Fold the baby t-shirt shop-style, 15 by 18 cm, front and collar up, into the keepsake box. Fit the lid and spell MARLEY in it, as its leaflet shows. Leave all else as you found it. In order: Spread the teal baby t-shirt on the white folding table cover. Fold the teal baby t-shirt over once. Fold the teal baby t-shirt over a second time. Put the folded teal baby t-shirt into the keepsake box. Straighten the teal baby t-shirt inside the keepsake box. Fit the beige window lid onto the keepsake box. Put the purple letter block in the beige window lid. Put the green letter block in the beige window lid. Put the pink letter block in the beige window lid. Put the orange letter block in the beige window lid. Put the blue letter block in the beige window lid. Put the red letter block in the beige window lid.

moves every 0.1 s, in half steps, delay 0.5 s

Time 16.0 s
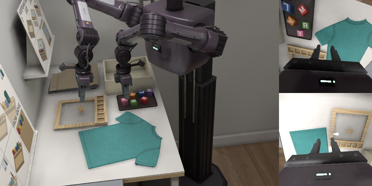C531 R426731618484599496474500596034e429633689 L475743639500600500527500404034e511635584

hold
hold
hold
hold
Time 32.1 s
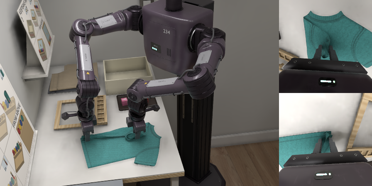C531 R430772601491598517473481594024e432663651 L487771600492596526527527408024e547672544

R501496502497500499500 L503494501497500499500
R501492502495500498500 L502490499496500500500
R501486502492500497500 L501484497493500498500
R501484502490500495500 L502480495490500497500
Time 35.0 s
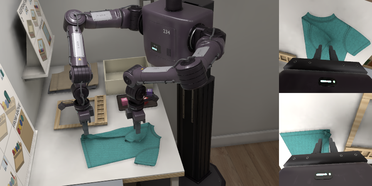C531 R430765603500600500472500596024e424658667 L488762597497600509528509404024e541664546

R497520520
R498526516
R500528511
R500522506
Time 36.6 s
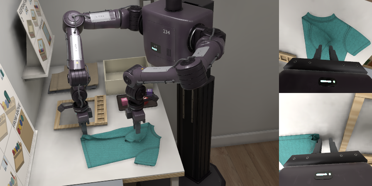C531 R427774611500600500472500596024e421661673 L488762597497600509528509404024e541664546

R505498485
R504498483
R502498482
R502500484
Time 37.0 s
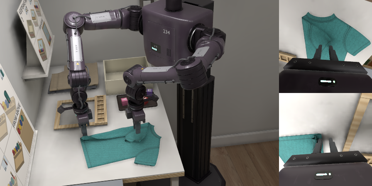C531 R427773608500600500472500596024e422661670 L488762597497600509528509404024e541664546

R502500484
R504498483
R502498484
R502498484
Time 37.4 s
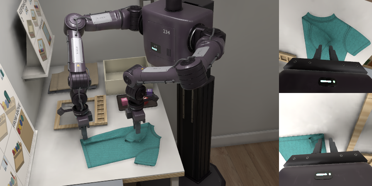C531 R428773604500600500472500596024e424662667 L488762597497600509528509404024e541664546

R503498486
R504498488
R504500488
R502498489
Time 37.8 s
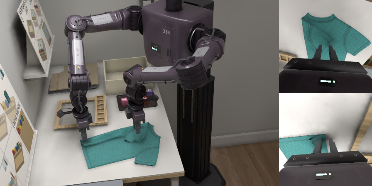C531 R428773600500600500472500596024e425663663 L488762597497600509528509404024e541664546

R503494492
R503488492
R503484492
R503484492
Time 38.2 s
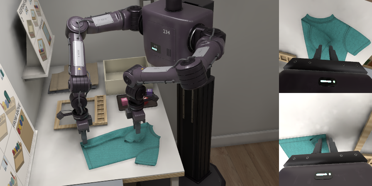C531 R428773597500600500472500596024e426664660 L488762597497600509528509404024e541664546

R502486495
R503488497
hold
hold
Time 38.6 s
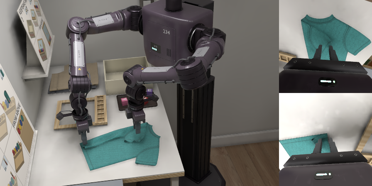C531 R428772594500600500472500596024e427664659 L488762597497600509528509404024e541664546

hold
R502496495 L504498494499500498500
R504492488500498500500 L506500487e504492499
R506490483500496500500 L509500479498498501500
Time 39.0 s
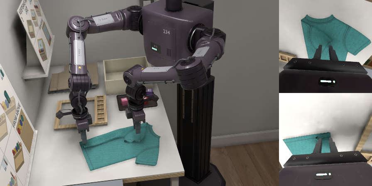C531 R429769593500600500472500596024e428662658 L488762597497600509528509404024e541664546

R508488477500496500500 L511500472498498501503
R511486472500496500500 L511500468497498499500
R511486468500494500497 L512500465497498499500
R512488465500494500500 L515500462496496500500
R514490465500494500500 L515500460496496500500
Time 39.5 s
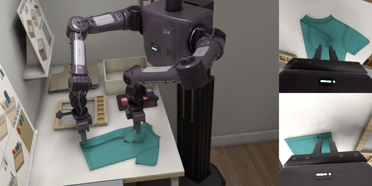C531 R429769591500600500472500596024e429662657 L488762595498600509528509404024e542663546

R515492462499496503500 L515500462497498499500
R515496462497498503500 L513500463497498497500
R518498463498498505500 L512502463495496498500
R520500462498498505500 L512502463496496500503
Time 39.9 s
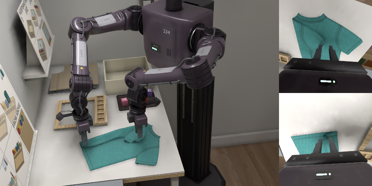C531 R431766585500600500468500595024e432662652 L490762588498600507529507405026e546663544

R522500462498500505500 L514502465496496500500
R524500463498500505500 L513502467
R523500465498500505500 L513504467497498499500
R521500466498500505500 L511506468497498499500
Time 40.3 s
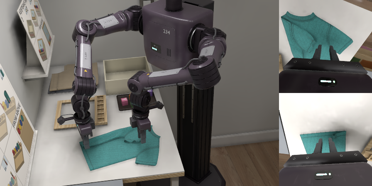C531 R434765576499600500465500594021e438663645 L493762579499600504532504405027e552662543

R517502468498500505500 L511514468e510500498
R516506470 L511520468
R512518476 L510524475
R512526480 L508528482
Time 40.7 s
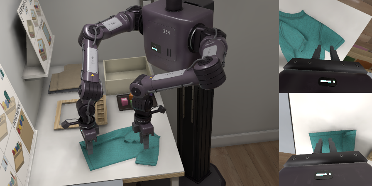C531 R438765567495600499464500593021e445665637 L496763571499600501534502406030e556662542

R506526489 L503526492
R502524499 L502522499
R502520506498500501500 L500520504
R500514506 L500516504
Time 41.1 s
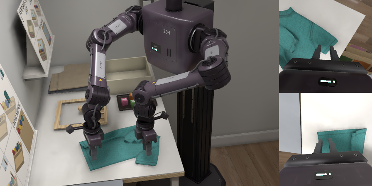C531 R442766559492600498465499593021e455669631 L498766563500600501535501406030e560662541

R500508506 L501508502
hold
hold
hold
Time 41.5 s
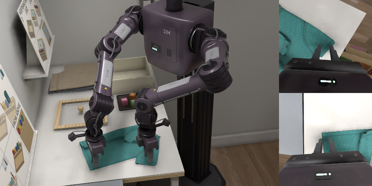C531 R444772556492600498465499593021e462675627 L500772560500600501535501406030e560665541

hold
hold
R501496508
R500496511
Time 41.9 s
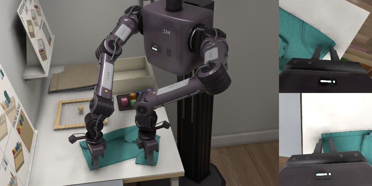C531 R444775556492600497465500594021e463677627 L500775561500600500535501406030e560666541

hold
hold
hold
R501498504 L501500502
R501500504
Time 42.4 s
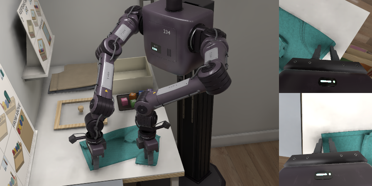C531 R444775556492600497464500593021e463677627 L500775561500600501535501406030e560666541

R501502504 L501502502
R501502504 L499504503
R502502506 L498504501
R502502506 L500502500
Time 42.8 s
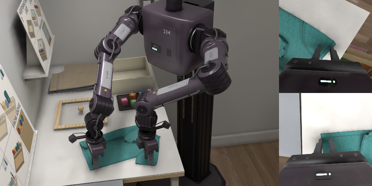C531 R444774556492600497465500594021e462676628 L500775561500600500535501406030e560666541

R500502506
L501502502
hold
hold
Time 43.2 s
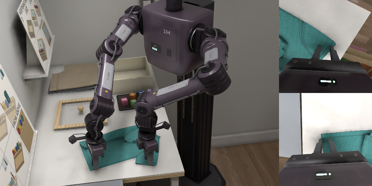C531 R444775556492600497465500594021e463678627 L499775561500600500535501406030e559667541

R500500506500500500497 L501502502500500500497
hold
R502502506500500500497
R502500506500500500497
hold
R500502506 L501502502500500500497
L501502502500500500490
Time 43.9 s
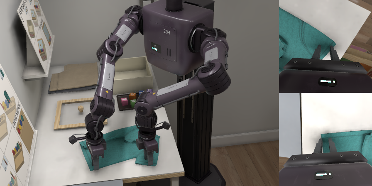C531 R444775556492600497465500594021e464678627 L499776560500600500535500406030e559667541

hold
R500500506500500500497 L501502504500498500505
R501500508500500500508 L500502506
R499500509498500501497
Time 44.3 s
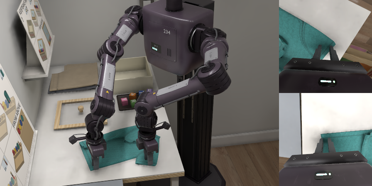C531 R444775556491600497465499594015e465678627 L499776560500600500535500406027e559667541

R500500511 L498502507
R500502511499500498496 L499502509500500500497
R499500509 L499502509
R497500510 L499502509502500499490
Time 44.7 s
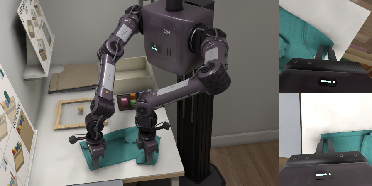C531 R444775556491600498465499594013e465679627 L499775560499600500535500406017e559667541

R499502509500500500497 L499502509
R500500511 L499502509
R500500511 L499502509500500500497
L498502507500500500495
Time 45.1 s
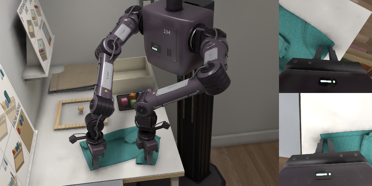C531 R444775556492600497464500593013e462677628 L499775561499600500536500407022e559667541

L498502507
L501502508500500500495
L501502508
L500502506
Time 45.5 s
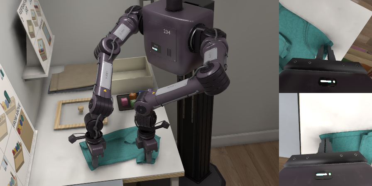C531 R443775557492600497464500593002e461677628 L499775562500600500536500407012e558667541

hold
hold
hold
hold
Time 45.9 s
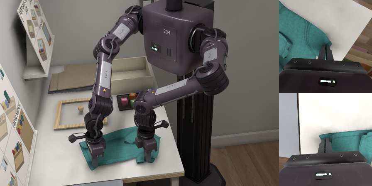C531 R443775557492600497464500593002e460677629 L498775563499600500536500407004e558667541

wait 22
L501498504
R500498506 L500496504
R499496509 L500492504
R499494509 L500486504
R498492507 L500482506
R500492506 L499482509
R501490508 L498480511
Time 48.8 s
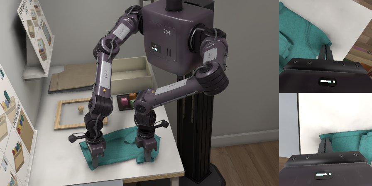C531 R443775557492600497464500593002e460677629 L498775563499600500536500407003e558667541

R500490511497500499500 L495478515497502499500
R496490512492500497500 L494478517495500498500
R496488512487500494500 L493478520492500497500
R497488514486500492500 L490476525492500497500
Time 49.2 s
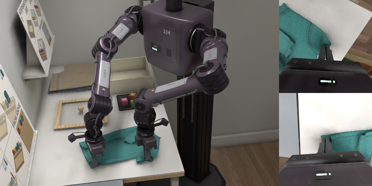C531 R443775558492600497464500593002e459675629 L498773564499600500536500407003e558666541

R497488514486500492500 L489476528492500497500
R497490514486500492500 L490480530490500495500e454484514
R497490514486500492500 L491482531490500495500
R497490514484498493500 L490484534492500497500
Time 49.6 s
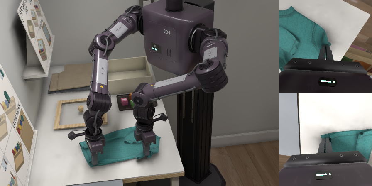C531 R443773559493600495464502593002e454673632 L497769566500600499535499406003e556664542

R497492514487498494500e464508540 L490486534492500497500e455488517
R499494509492500497500 L493492522e469484514
hold
R503498501 L503500501
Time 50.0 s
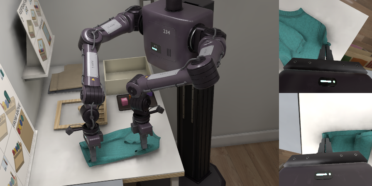C531 R442771561498599485465514593002e442669640 L495764572503600492535492407003e549661544

hold
hold
hold
R499500503
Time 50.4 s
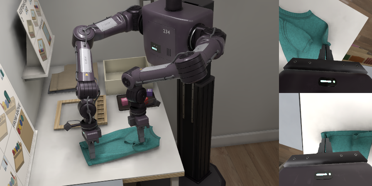C531 R441769564502597476465524591002e434670648 L493761578505599487535486407003e540658547

R500500500
hold
hold
hold
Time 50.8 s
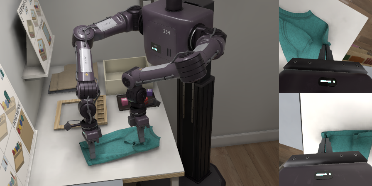C531 R441769563502597476465524591002e434670648 L493762578505599487535486407003e540658547

L501498502
hold
hold
hold
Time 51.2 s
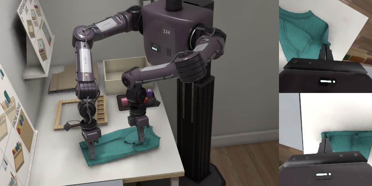C531 R441769563502597476465524591002e435670648 L493762578505599487535486407003e540658547

R501498502497500499500 L500498504498500501500
R498496507494500496500 L496496517496500500500
R497494514489500494500 L491492531492500497500e456488524
R494494517486500492500 L487492539490500497500e440474538
R494496517484500493500 L485494540490500497500e441470542
R496496517484498493500 L488498537492500497500e444478545
R497496514486498492500 L490502534492500497500e448488544
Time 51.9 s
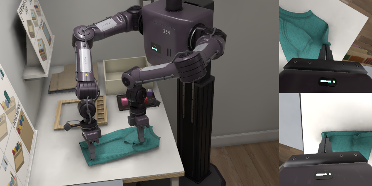C531 R441769563503597475465525590002e434670648 L493761578505599486535485407003e540658547

R498498511486500492500 L489504532492500497500e452492542
R499500513486500492500 L490506530492500497500e452490548
R499502513487500494500 L492508529490500497500e456498547
R498502511487500494500 L492510529490502497500e459510544
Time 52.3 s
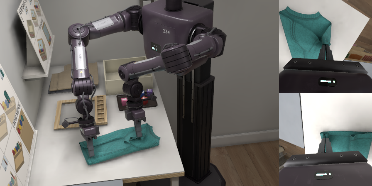C531 R440769566508593465467536587002e428671657 L490760586507598480534479409003e529653554

R497502510486498492500 L492514524492502497500e463506544
R499504509484498493500 L495516519492500497500e464500550
R500506506487500494500 L496514517491500499500e470504544
R500504506489500494500 L499514513493500498500e476514533
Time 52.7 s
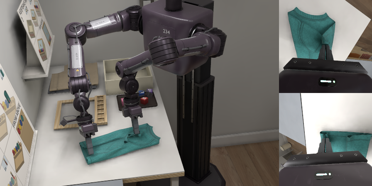C531 R439769569513589456468546583002e424673666 L487762593510596474534472410003e518650564

R501504504489500494500 L501514508495500498500
R501504502490500495500 L500514506495500498500
R503504501492500497500 L501512504493500498500
R501502502492500497500 L501510502
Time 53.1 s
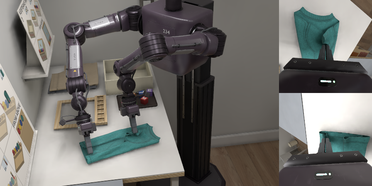C531 R438770571518583447471556577002e421676674 L485765598512594467532465412003e510651575

R503502501493500498500 L503510501496500500500
R503502501495500498500 L503508501
hold
hold
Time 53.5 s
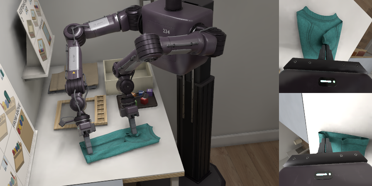C531 R438771572521578441473563573002e420679679 L485768600514592463532461414003e506654581

hold
hold
hold
R504498499 L504500499
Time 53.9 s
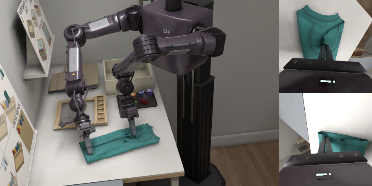C531 R438772572523574437474567570002e420681681 L484770600514591460532458415003e504656584

R505498496
R506498498 L504498499
L504498499
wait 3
R501500502503500501500
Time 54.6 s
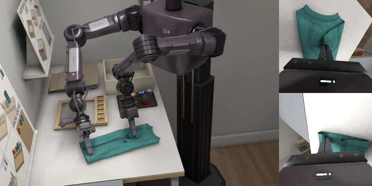C531 R438772571523574437474567570002e420681681 L484770600514591461532458415003e504656583

R500500506506500504500
R499498509510500505500 L503500501502500499500
R498498511512500504500
R498500511512500504500 L502502499503500501500
R498500511513500506500
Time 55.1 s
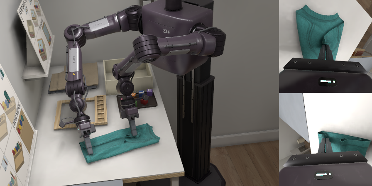C531 R438772571523574437474567570002e420681681 L485770600514591461532458415003e504656583

R496498512513500506500 L504500500503500501500
R497500514512500504500 L504500500
R498500511510500505500
R498498507508500503500 L503500501501500502500
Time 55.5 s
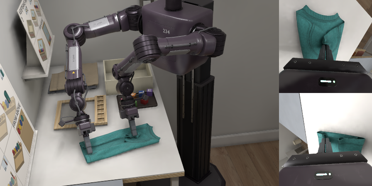C531 R437772574521580443473560575002e420679679 L485770600514591462531459414003e504656583

R501498504 L503500501
hold
hold
hold
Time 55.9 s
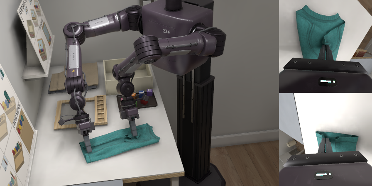C531 R436772576518585451471553580002e420676677 L485771600514592463532460414003e505656582

R503498501503500503507 L502498499502500499510
R503496501508500503513 L502498499503500501513
R502496499508500503500 L503496501503500501500
R503496501507500502520 L503496501503500501521
R503496501507500502500 L503496501503500501500
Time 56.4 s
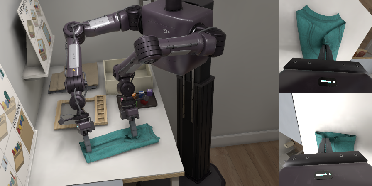C531 R436772577517586453470550581002e420675676 L485771600513592463532461414003e505656581

R503496501508500503500 L503496501503500501500
R503496501506500504500 L501498504503500503500
R503496501506500504500 L500498504505500502500
R501496502508500503500 L498494507508500503500
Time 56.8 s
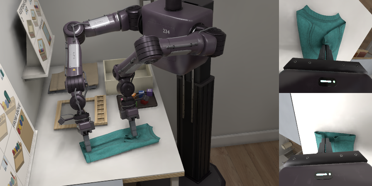C531 R436772577516589456469546583007e421674674 L485771600513593465532462413003e505656580

R501492504512500504500 L499492509510500505500
R503490503512500504500 L500490506510500505500
R503486503515500505500 L501486504512500504500
R501482504518500508500 L502482506515500505500
